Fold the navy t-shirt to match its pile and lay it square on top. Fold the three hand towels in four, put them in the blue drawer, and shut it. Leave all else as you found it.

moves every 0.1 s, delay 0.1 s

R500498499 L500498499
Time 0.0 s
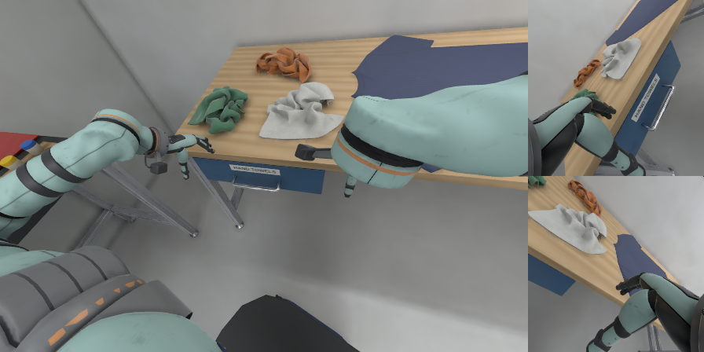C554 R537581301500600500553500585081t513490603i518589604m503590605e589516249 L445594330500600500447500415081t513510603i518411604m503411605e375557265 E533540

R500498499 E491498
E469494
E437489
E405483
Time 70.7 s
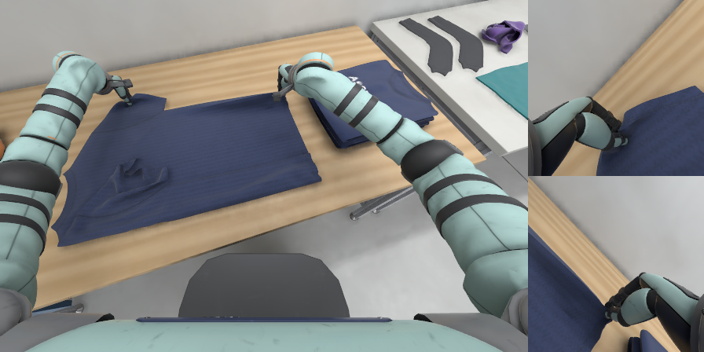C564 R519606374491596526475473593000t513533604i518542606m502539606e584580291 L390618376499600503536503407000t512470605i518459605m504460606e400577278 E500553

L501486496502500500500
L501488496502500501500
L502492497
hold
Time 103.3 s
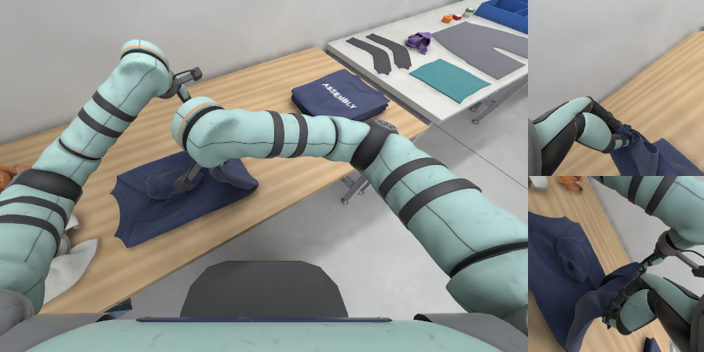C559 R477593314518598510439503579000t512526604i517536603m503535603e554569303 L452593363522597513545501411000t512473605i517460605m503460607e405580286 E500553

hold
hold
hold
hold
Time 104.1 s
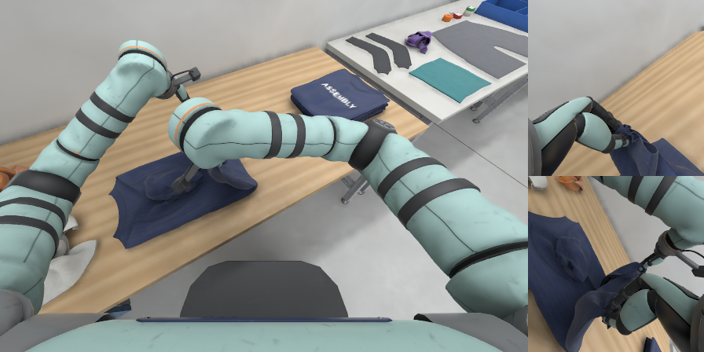C559 R476593313518598510439503579000t512526604i517536603m503535603e553569303 L451593362522597513545501411000t512473605i517460605m503460607e404580285 E500553

hold
hold
R501501499501500498500 L500501499502500497500
R499504499503499495500 L499504498503500494500
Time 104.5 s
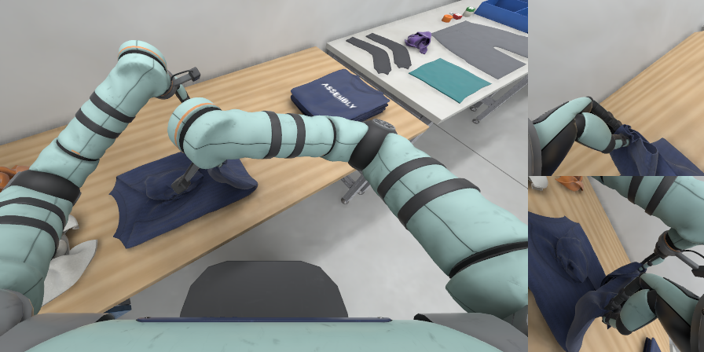C559 R476593313518598510439503579000t512526604i517536603m503535603e553569303 L451593362522597513545501411000t512473605i517460605m503460607e404580286 E500553

R498508498504499493500 L497508498505500492500
R497511498505499491500 L496510498507500489500
R497511498505499490500 L496511498507499487500
R497511498505499491500 L496512498507499487500
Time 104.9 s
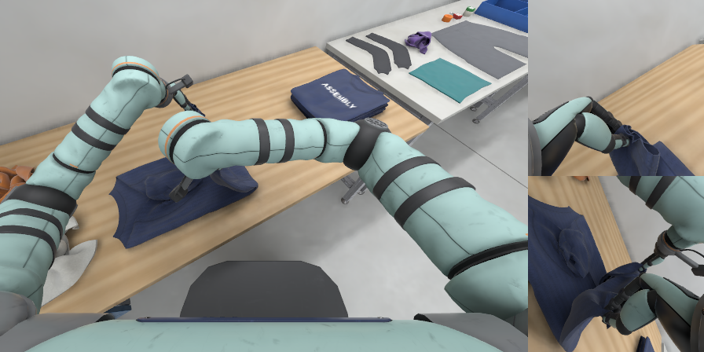C559 R475597313528595516438505578000t512526603i517536603m503535603e549568303 L450597362534592520545502411000t512473605i517460605m503460607e401585279 E500553

R498511498506498491500 L497512498508500488500
R498511498506498491500 L497511498508500489500
R498508498504499492500 L497509498506500490500
R499505498503500494500 L498506498504499493500
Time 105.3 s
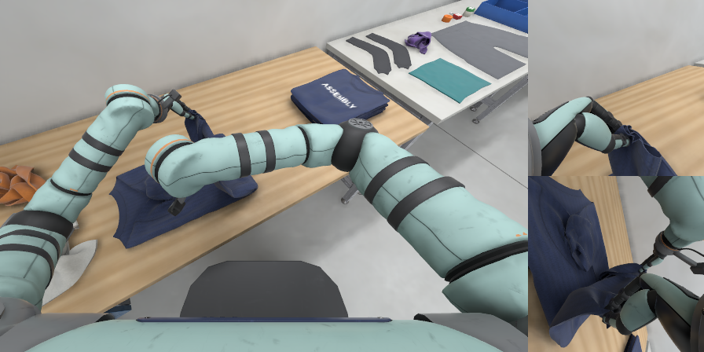C559 R474602313541588524437508578000t512526603i517536603m503535603e543567302 L449602362550581529546503412000t512473605i517460605m503460607e398593270 E500553

R500502498 L500502498502499497500
R502500499 L501499499501500499500
hold
hold
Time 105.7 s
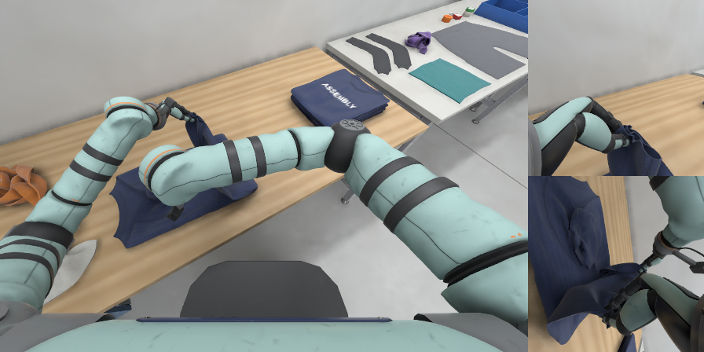C559 R474604313546585527438509578000t512526603i517536603m503535603e541567301 L448604362555577533547503412000t512473605i517460605m503460607e398596267 E500553

hold
hold
B497505500
B491515500
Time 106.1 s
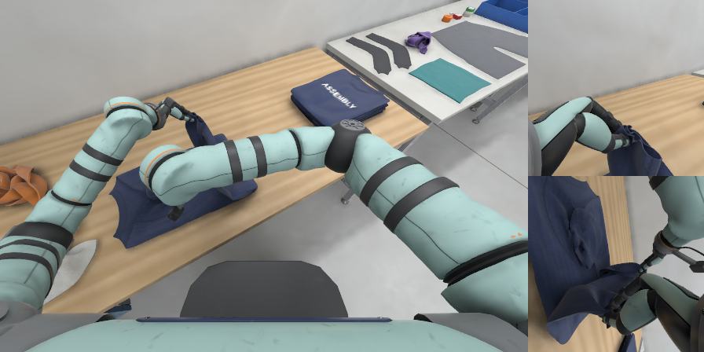C559 R474604313546585527438509578000t512526603i517536603m503535603e541567301 L448604362555577533547503412000t512473605i517460605m503460607e398596266 E500553

B484526500
B478536500
B473544500
B470549500
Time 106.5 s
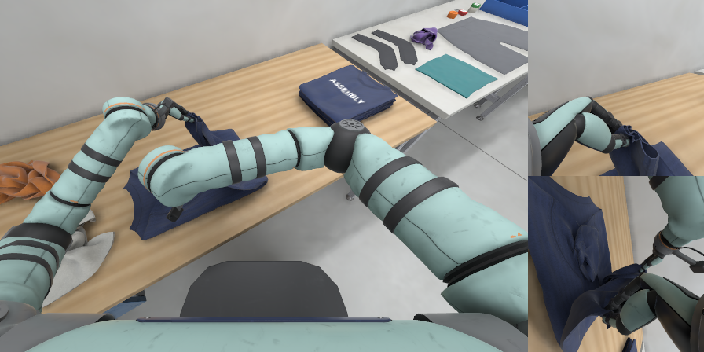C560 R473604313545585527438509578000t512526603i517536603m503535603e542567302 L447604361555577533547503412000t512473605i517460605m503460607e399595267 E500553

B469551500
B470550500
B472545500
B477538500
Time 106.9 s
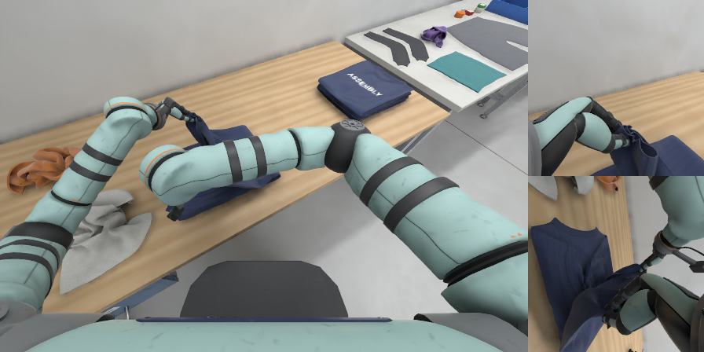C559 R474604314546585527438509578000t512526603i517536603m503535603e544567303 L448604362556576533547503412000t512473605i517460605m503460607e401596268 E500553

B483529500
B489518500
hold
hold
